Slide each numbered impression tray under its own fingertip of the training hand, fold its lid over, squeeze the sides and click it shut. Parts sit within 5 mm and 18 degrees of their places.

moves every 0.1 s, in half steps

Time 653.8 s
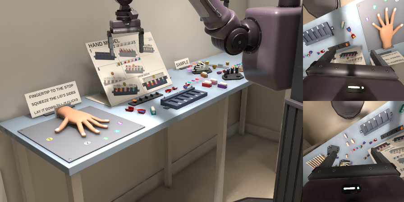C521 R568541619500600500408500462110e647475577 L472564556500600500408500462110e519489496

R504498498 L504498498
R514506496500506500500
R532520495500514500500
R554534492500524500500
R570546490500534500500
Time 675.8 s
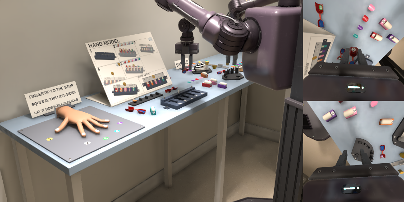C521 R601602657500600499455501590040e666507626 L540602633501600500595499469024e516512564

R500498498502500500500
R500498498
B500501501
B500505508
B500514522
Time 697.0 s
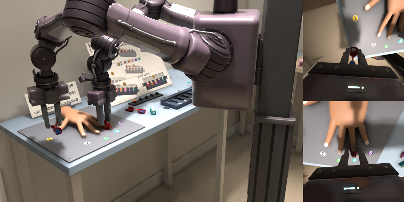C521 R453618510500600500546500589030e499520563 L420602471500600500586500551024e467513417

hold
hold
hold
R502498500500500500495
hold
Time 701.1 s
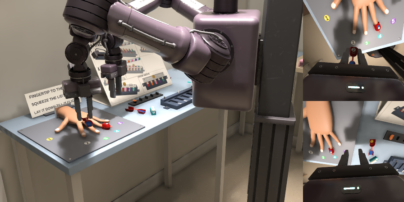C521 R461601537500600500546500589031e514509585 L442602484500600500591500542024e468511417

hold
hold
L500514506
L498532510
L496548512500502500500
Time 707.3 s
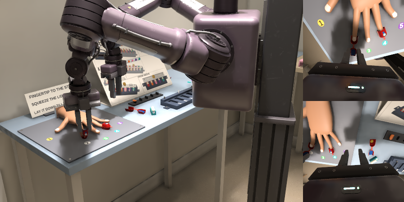C521 R461601537500600500546500589031e514509585 L439614488500600500591500541020e464516423

L489502530
L491510528
L491514524
L495516520
L496518514
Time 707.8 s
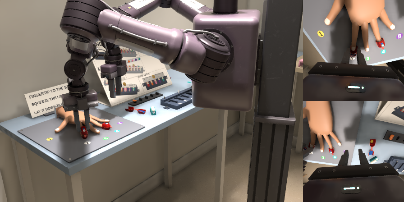C521 R461601537500600500546500589031e514509585 L436617495500600500591500541020e462518431

L498516508
L500514504
L500510502
L500508502
L502506500
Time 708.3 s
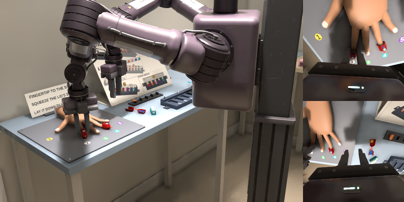C521 R461601537500600500546500589031e514509585 L436621496500600500591500541020e461520433

L502504500
hold
R502500500
hold
hold
L502502500500500500509
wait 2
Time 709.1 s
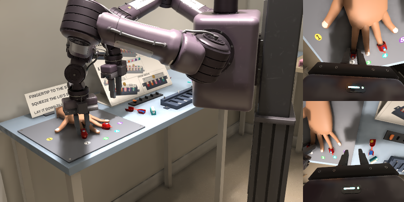C521 R461601537500600500546500589031e514509585 L436621496500600500591500541021e461520433

hold
hold
hold
L504490498
L504478494
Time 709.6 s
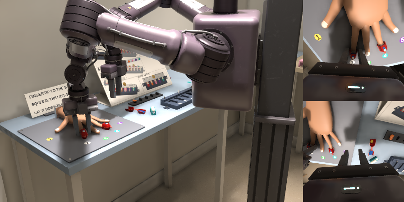C521 R461601537500600500546500589031e514509585 L436620496500600500591500541029e461520433

L504476494
L504486498
hold
hold
L502500500500500500495
hold
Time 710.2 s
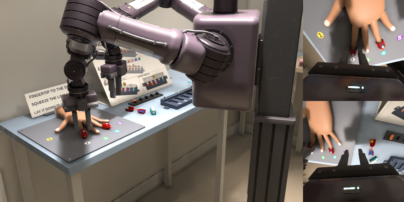C521 R461601537500600500546500589031e514509585 L436618495500600500591500541029e462518431

L502498500
hold
hold
L502498500500500500495
hold
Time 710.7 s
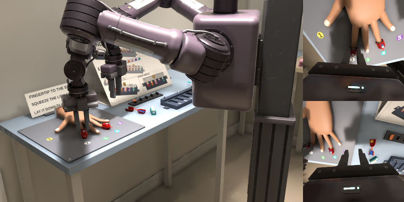C521 R461601537500600500546500589031e514509585 L436617495500600500591500541019e462518431

hold
L502502500
L502510502
L502512502500500500495
hold
L502500500500500502495
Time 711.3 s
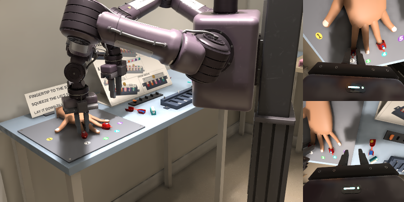C521 R461601537500600500546500589031e514509585 L436619496500600500591500541016e461519432

hold
L502500500500500500495
hold
hold
L502504500
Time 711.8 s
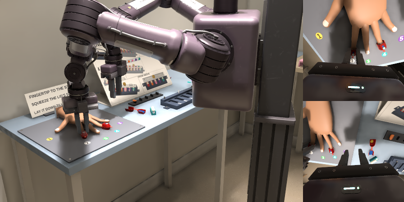C521 R461601537500600500546500589031e514509585 L436619496500600500591500541015e461519432

L500506502
L500508502
L502510502
hold
hold
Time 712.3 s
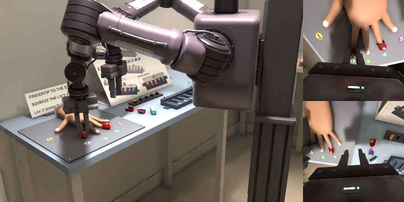C521 R461601537500600500546500589031e514509585 L436619496500600500591500541015e461520433

L502504502500500500510
L502500502500500500516
L502498502
hold
L502498500
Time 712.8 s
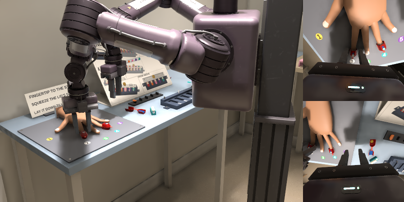C521 R461602537500600500546500589031e514509585 L436619496500600499591500541031e461519433

L502496500
L502484500
L502468500
L502446500
L502426500500500500509
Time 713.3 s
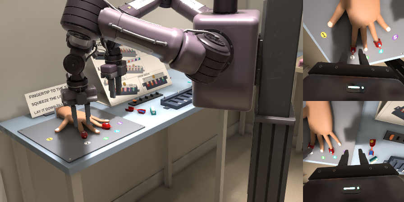C521 R461601537500600500546500589031e514509585 L436611496500600500591500541031e462516431

L502414500
L502412500e520458499
L502420500500500500500e524454503
L502434500e526454509
L502452500e520466511
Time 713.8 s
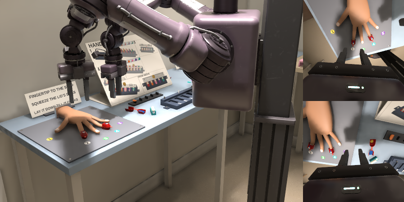C521 R461601537500600500546500589031e514509585 L436590496500600500591500541040e469504430

L502466500
L502482498
hold
hold
hold
B499498496
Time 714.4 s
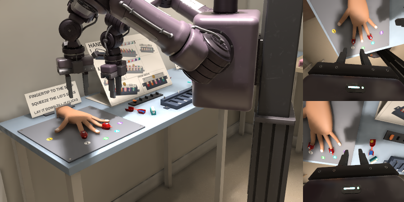C521 R461601537500600500546500589031e514509585 L436586496500600500591500541040e471501431

B496492485
B492484470
B487476455
B483471443
B481467436
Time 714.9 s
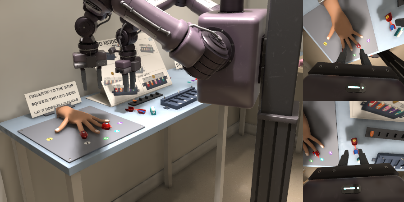C521 R477602558500600500557500582031e536509599 L446587520500600500596500529040e472501451

B480465433
B480465433
B482468437
B485473446
B488479457
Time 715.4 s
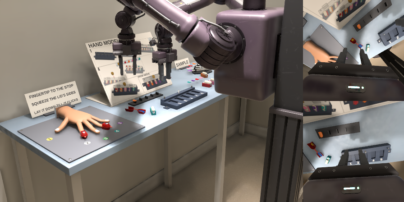C521 R514601591500600500575500566031e580509616 L475586562500600500600500504040e483501488

B492486471
B497493487
B503496492
B512492482
B522484465
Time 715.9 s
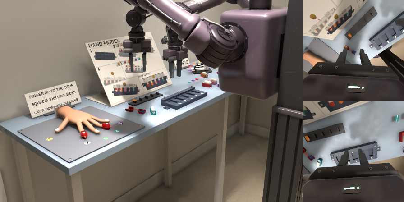C521 R523601599500600501580499560031e592509620 L482586573500600500600500497040e485502501

B530476451
B535470440
B539466434
B540465432
B538467435
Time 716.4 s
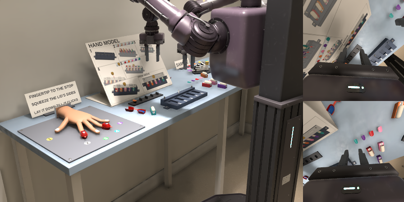C521 R546602640500600500592500540031e617509644 L500587625500600500597500474040e486502552

B534471441
B529476450
B522482462
B513490477
hold
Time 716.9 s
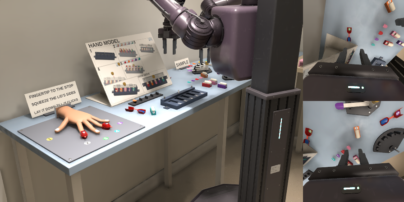C521 R568602666500600500597500524031e639509657 L520587659499600499591500458040e493501588

hold
hold
hold
hold
hold
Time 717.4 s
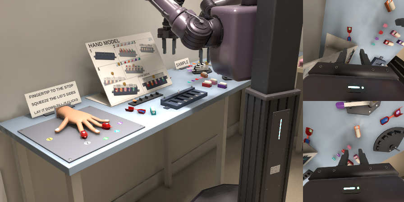C521 R567601665500600500597500524031e638509657 L519586657500600500591500458040e493502588

hold
hold
hold
L502498498
L502496506
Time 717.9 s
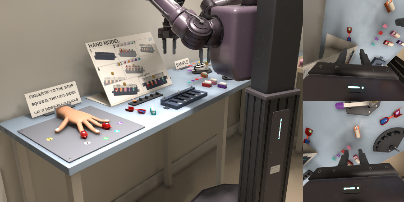C521 R567601665500600500597500524031e638509657 L519586657500600500591500458040e493501588

L505486526
L508488544
L512516558500498500500
L512548560
L510566548
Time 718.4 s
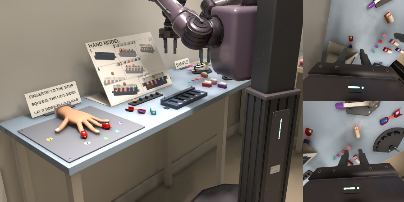C521 R567601665500600500597500524031e638509657 L522590670500600499591500459040e501505599

L501566526502498500500
L484550497502496500500
L473530479502494500500
L481514481
hold
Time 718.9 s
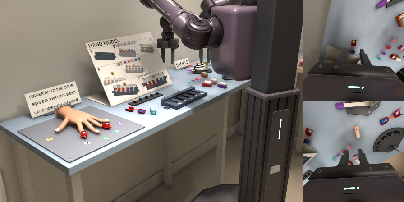C521 R567601665500600500597500524031e639509657 L518602671500600500592500462040e498511601

hold
hold
hold
L502512498
L502528496500502500500
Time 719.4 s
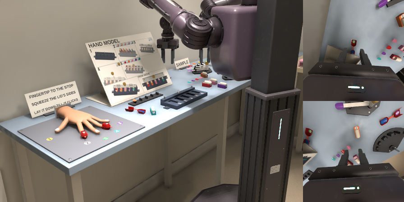C521 R567601665500600500597500524031e638509657 L518603671500600500592500462040e498511601

L504542496
L504550496500502500500
L502554496500504500500
L502554496
L502546498
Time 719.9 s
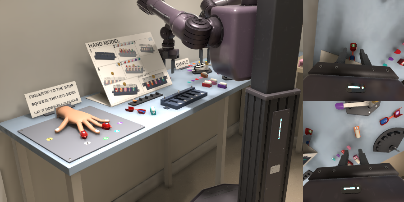C521 R567601665500600500597500524031e638509657 L519617670500600500591500459040e497518604

L502538498
L502528498
L500518498
L500506498
L502502498
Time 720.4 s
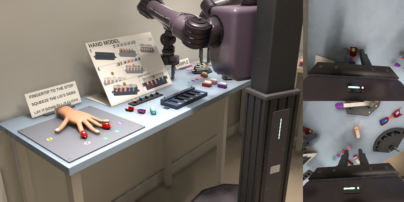C521 R567601665500600500597500524031e638509657 L519624671500600500591500459040e496522606

hold
hold
L500498498500500500496
hold
hold
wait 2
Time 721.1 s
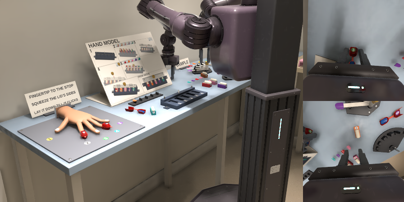C521 R567601665500600500597500524031e638509657 L519624671500600500591500459036e496522606

L502498498500500500496
hold
L502498498500500500496
hold
L500498498500500502496
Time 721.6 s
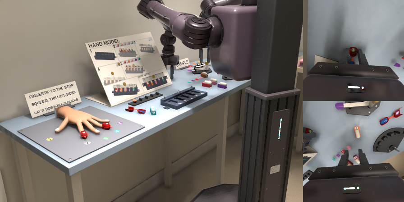C521 R567601665500600500597500524031e638509657 L519624671500600500591499459028e496522606

hold
L502498498502500500496
hold
L500498498500500500500
L500496498
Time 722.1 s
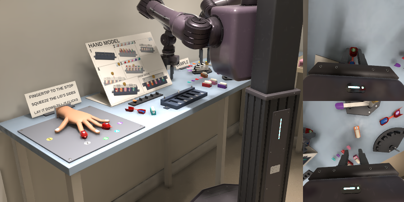C521 R567601665500600500597500524031e638509657 L519624671500600500591500459025e496522606

L502488498
L502474498
L500456498
L500442498
L502434498
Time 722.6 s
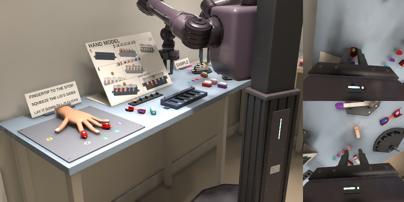C521 R567601665500600500597500524031e638509657 L518615671500600500591500459025e496518603

L502432498
L502440498
L502454498
L500476498
L500492498
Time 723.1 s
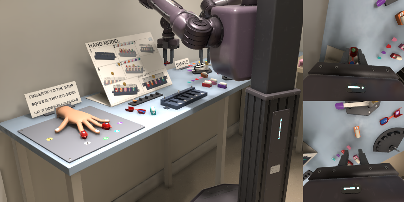C521 R567601665500600500597500524031e638509657 L519602671500600500591500459025e497511601

hold
hold
R518500513500514500509
R535500531500530500500
R554500546500546500500
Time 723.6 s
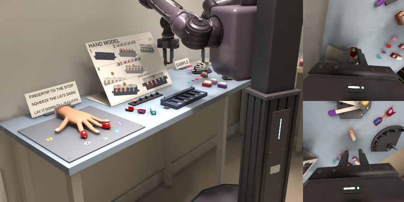C521 R572602670500600500600500508031e642510657 L519602670500600500591500459025e497511601

R566498558500556500500
R570500564500560500500e548502498
R572500568500564500500e542494493
R572498568502566500500e540504497
R572498566502564500500e536514501
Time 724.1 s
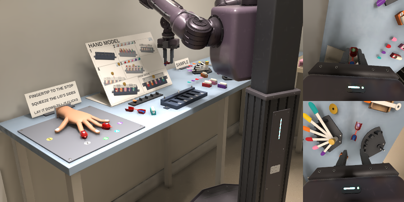C521 R592602689500600500586500450040e656512657 L519602671500600500591500459025e497511601

R566500560500558500500e528516503
R558500550500550498500
R541500537500538498500
R527498525500524500500
R514498512502512500500
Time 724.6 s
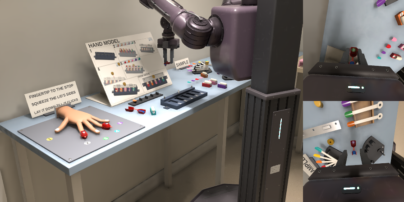C521 R604602700500600499562500422040e663515657 L519602671500600500591500459025e497511601

hold
hold
hold
hold
hold
R496496496
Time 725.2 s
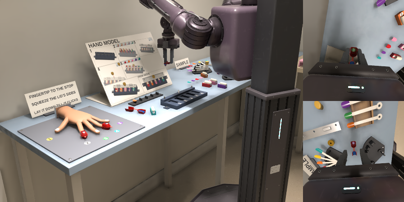C521 R604602700500600500562500421040e663515657 L519602671500600500591500459025e497511601

hold
hold
hold
R500514498
R498530496
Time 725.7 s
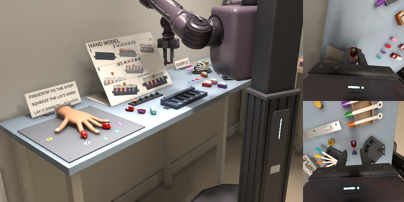C521 R603603700500600500562500421040e662515658 L519602671500600500591500459025e497511601

R498542496
R498548496500498500500
R498554496
R498554496
R500548496e488518508
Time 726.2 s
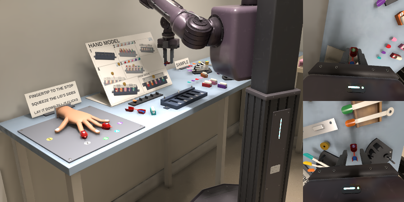C521 R603617700500600500563500422040e661522660 L519602671500600500591500459025e497511601

R500538498
R500528498
R500518498
R500508498
hold
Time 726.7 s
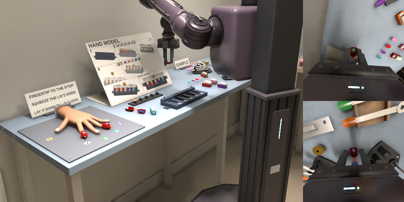C521 R603625700500600500563500422040e660525661 L519602671500600500591500459025e497511601

hold
R500498496500500500496
hold
R500498498
hold
R500498498500500500496
hold
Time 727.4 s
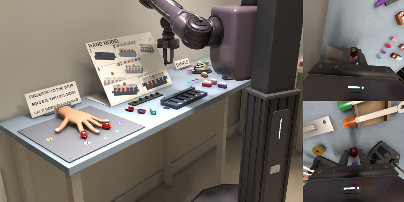C521 R603625700500600500563500422032e660525661 L519602671500600500591500459025e497511601

R500498498500500500496
hold
R500498496500500500496
hold
R500498498500500500496
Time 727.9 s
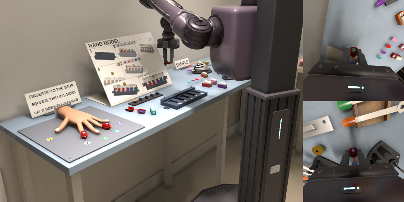C521 R603624700500600500563500422025e660525661 L519602671500600500591500459025e497511601

hold
R500496498
R500486498
R500472498
R500456496
R500444496
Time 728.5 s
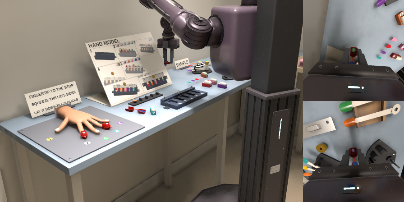C521 R603619700500600500563500422024e661522660 L519602671500600500591500459025e497511601

R500434498
R500432498
R500440498
R502454498e492476492
R500474498
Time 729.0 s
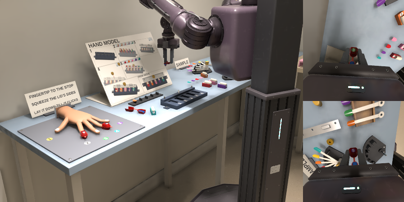C521 R603603700500600500563500422024e662515657 L519602671500600500591500459025e497511601

hold
hold
hold
hold
R487498478502490500500 L517498479
R473498461502478500500 L537498461
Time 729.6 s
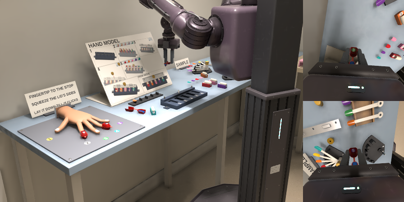C521 R602602698500600500565500424024e662514657 L520602669500600500591500459025e497511600

R460496443500470500500 L554498442
R450498432500464500500 L564498430
R443498424500458500500 L553498416
R439498422498456500500 L529498407
R439498420498454500500e456486500 L477500417e456498445
